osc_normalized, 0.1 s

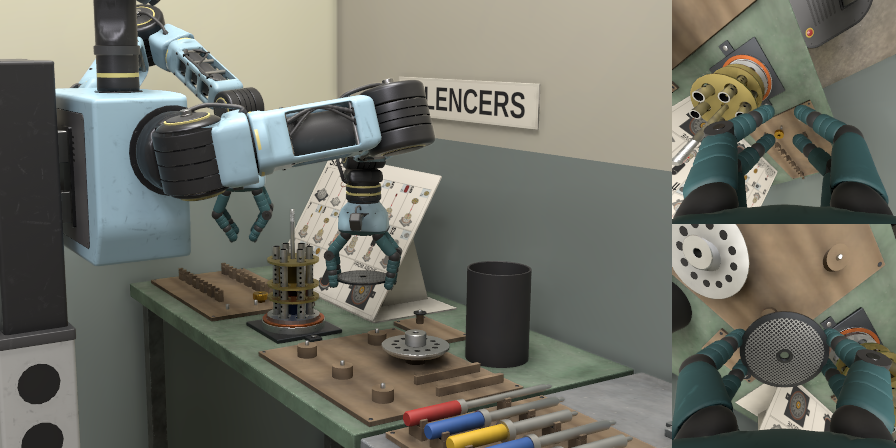R 456 -30 109, 0 0 -100, -76 65 0, 77, tips 19 -46 131, 19 47 131, -19 48 131, -19 -47 131. L 319 151 175, 7 11 -99, -87 50 -1, 19, tips 19 18 131, 19 -18 131, -19 -18 131, -19 18 131. Base. Camera -391 -1379 502, 50 85 -18, 86 -51 0

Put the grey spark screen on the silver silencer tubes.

[-0.031, 0.074, 0.148, 0.000, 0.000, 0.000, -0.12, 0.000, 0.000, 0.000, 0.000, 0.000, 0.000, 0.000, 0.000, 0.000, 0.000, 0.000, 0.000, 0.067, 0.111, -0.068, -0.033, 0.003, 0.264, 0.65, 0.000, 0.000, 0.000, 0.000, 0.000, 0.000, 0.000, 0.000, 0.000, 0.000, 0.000, 0.000, 0.000, 0.000, 0.000]
